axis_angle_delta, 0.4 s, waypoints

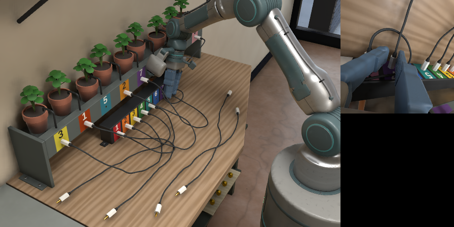R 631 -135 33, 1 32 -95, 0 95 32, 20. Base. Camera -8 1009 886, 39 -71 -58, -87 -49 1

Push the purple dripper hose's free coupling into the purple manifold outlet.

position: -1.0 -0.5 2.0; rotation: -0.16 0.33 -0.93 1.9
base: 0.0 0.0 0.0
